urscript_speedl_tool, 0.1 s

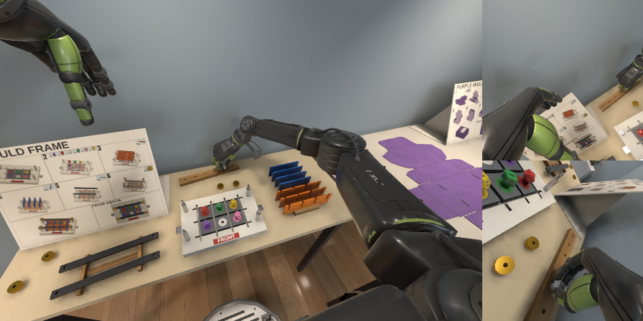R -74 506 521, -10 96 27, -93 1 -38, 10, tips 16 34 124, 24 60 125, 6 58 126, -10 40 61, -21 39 55. L -245 121 281, 0 100 0, 29 0 -96, 96, tips 15 12 123, 21 -106 124, 4 -106 125, -13 -107 122, -28 -104 102. Base. Camera 545, 0 68 74, 100 0 0

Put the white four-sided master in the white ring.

speedl(in_tool([-0.017, 0.006, -0.049, 0.00, 0.00, 0.00]), a=5) # right
rq_move(255) # right
set_thumb([0.000, 0.000, 0.000]) # right
set_index([0.000, 0.000, 0.000]) # right
set_middle([0.000, 0.000, 0.000]) # right
set_ring([0.001, -0.001, -0.018]) # right
set_little([-0.006, 0.001, -0.015]) # right
speedl(in_tool([0.000, 0.000, 0.000, 0.00, 0.00, 0.00]), a=5) # left
rq_move(0) # left
set_thumb([0.000, 0.000, 0.000]) # left
set_index([0.000, 0.000, 0.000]) # left
set_middle([0.000, 0.000, 0.000]) # left
set_ring([0.000, 0.000, 0.000]) # left
set_little([0.000, 0.000, 0.000]) # left
set_base([0.000, 0.000, 0.00])
